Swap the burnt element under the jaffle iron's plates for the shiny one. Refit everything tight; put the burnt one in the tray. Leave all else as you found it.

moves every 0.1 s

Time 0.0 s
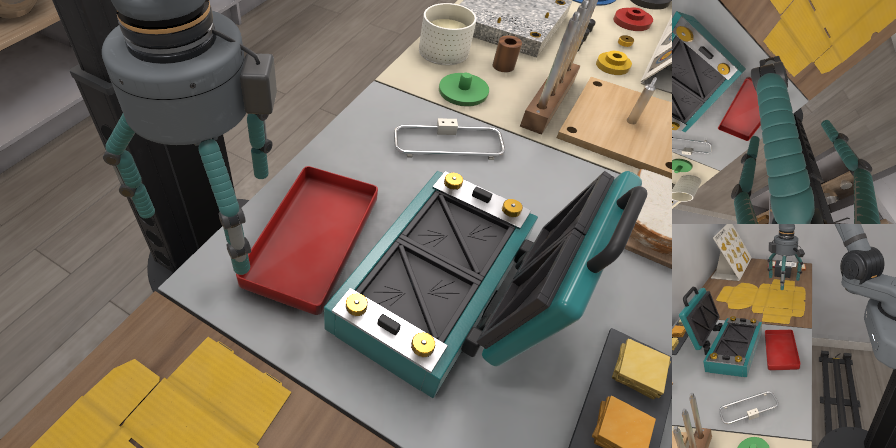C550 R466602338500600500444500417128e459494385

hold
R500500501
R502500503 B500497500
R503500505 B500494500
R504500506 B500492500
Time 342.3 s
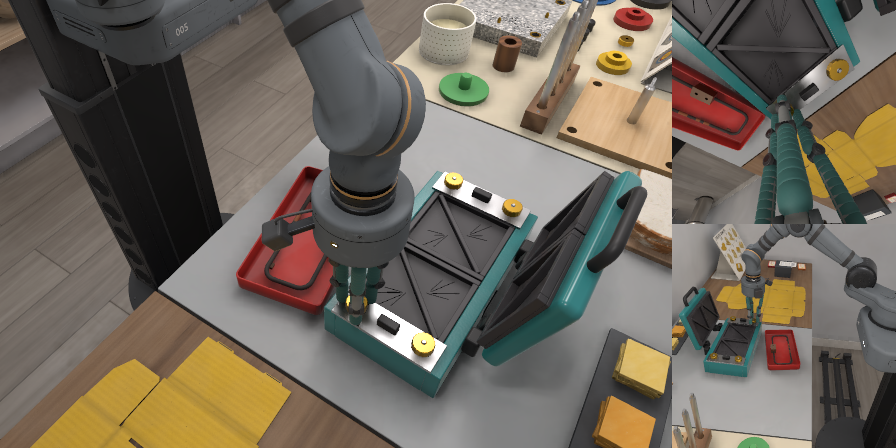C550 R503642337500600500583500444025e472530369

R500500501500523500500
R500500501500544500500e500501500
R500500501500553500500
R500500501501555500500
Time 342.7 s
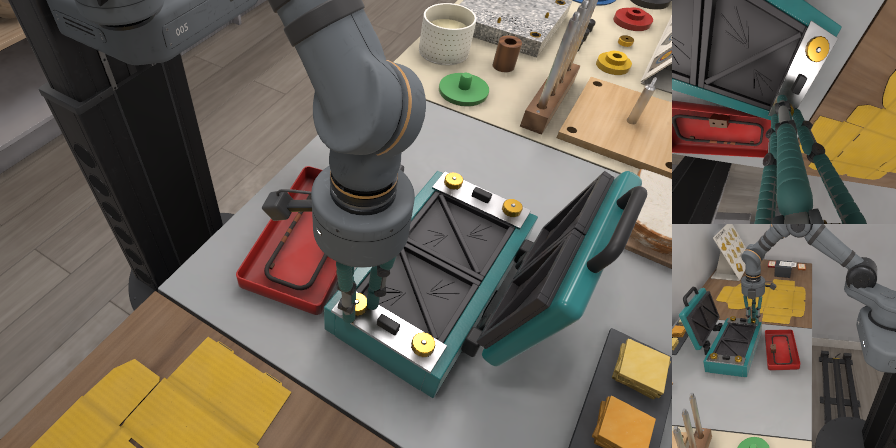C550 R503642337500600500543499410025e472530370

R500500500501556500500
R500500500501555500500
R500500500501555500500
R499500500500555500500
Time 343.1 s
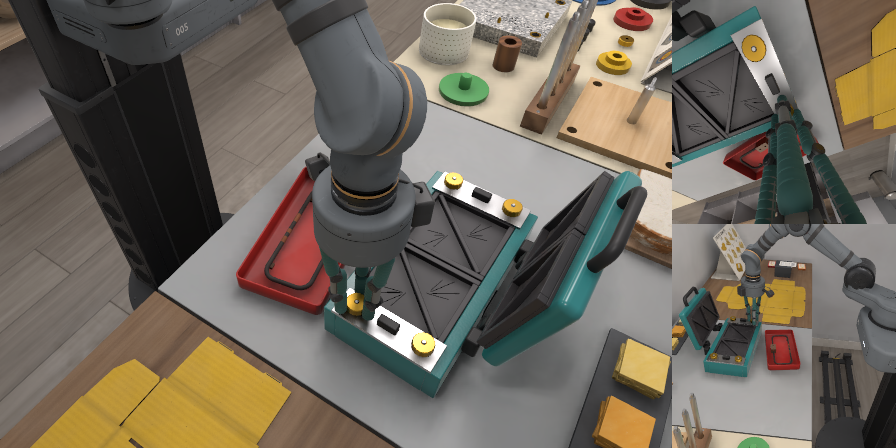C550 R503642337500600500462500408025e473529370

R499500500500555500500
R499500500501555500500
R499500500501555500500
R499500500500556500500
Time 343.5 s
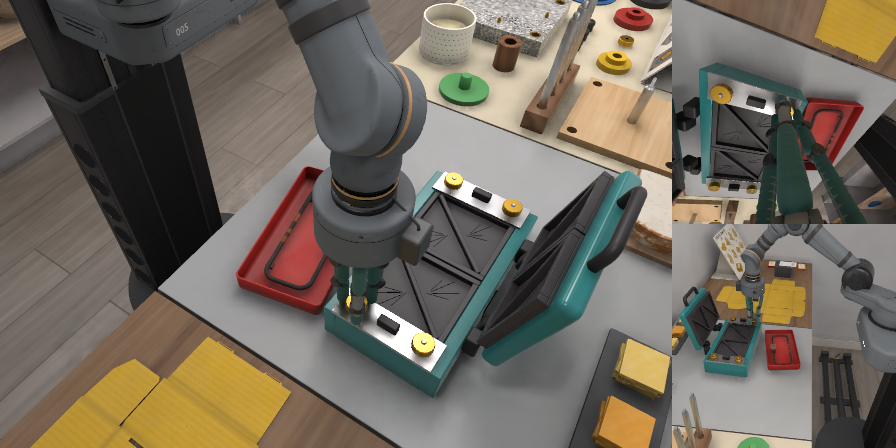C550 R503642337500600500406500465025e474528370

R499500500500556500500
R499500500500555501500e500501500
R499500500500555501500
R499500500500555500500
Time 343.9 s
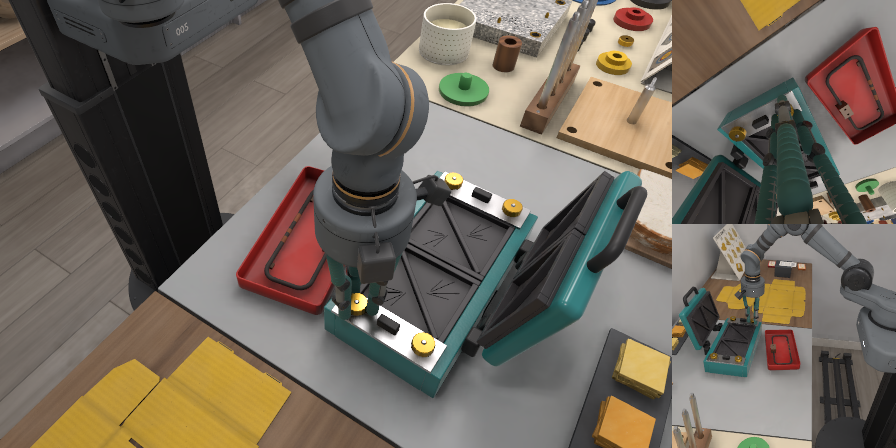C550 R503642337500600500411500546025e475528370

R499500501500555500500
R499500501500555500500
R499500501500555500500
R499500501500555500500
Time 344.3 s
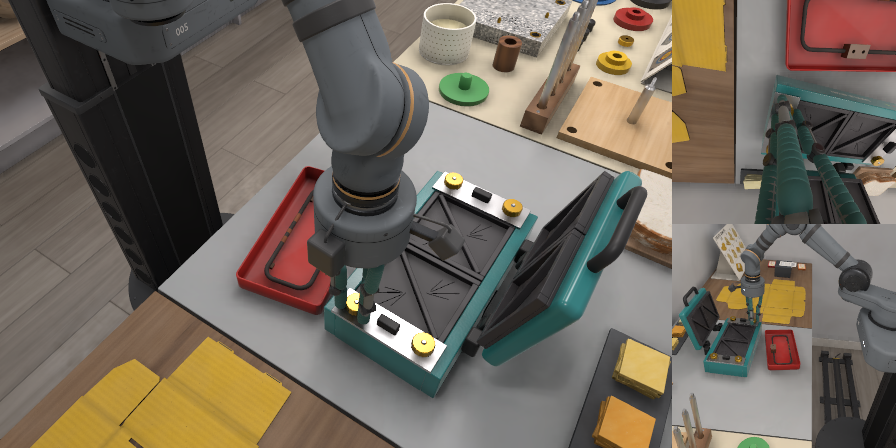C550 R503642337500600500474500596025e477527370

R499500501500555500500
R499500501500555500500
R499500501500556500500
R499500501500552500500
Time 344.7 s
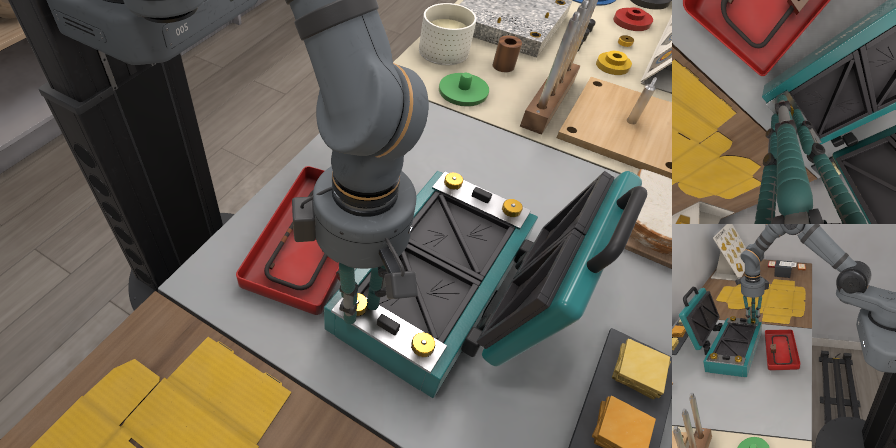C550 R503642337500600500554500584025e478527371

R499500501500532500500
R499500501500511500500
hold
hold
